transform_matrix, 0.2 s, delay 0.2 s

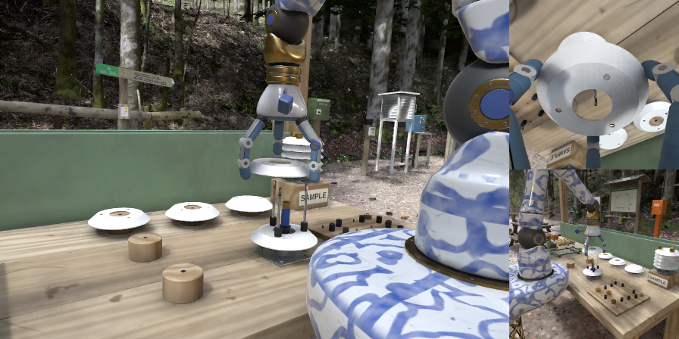R 397 24 162, 1 1 -100, 91 41 1, 116, tips 0 -69 147, 56 31 147, -57 31 147. Camera -109 438 266, 80 -57 -16, -58 -82 4
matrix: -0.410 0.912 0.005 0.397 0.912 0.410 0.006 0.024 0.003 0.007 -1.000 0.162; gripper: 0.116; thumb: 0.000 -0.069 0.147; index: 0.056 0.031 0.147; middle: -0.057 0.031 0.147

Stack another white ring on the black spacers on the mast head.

matrix: -0.378 0.926 0.000 0.390 0.926 0.378 -0.002 0.011 -0.002 0.000 -1.000 0.162; gripper: 0.101; thumb: 0.000 -0.063 0.148; index: 0.049 0.026 0.147; middle: -0.050 0.025 0.148
